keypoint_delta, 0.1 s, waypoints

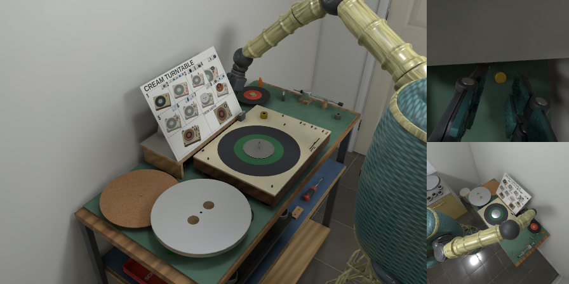R 45 961 1543, -32 92 -21, -55 0 83, 31. Base. Camera 1042, -1 60 80, 100 1 0

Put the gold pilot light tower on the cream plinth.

R500513504
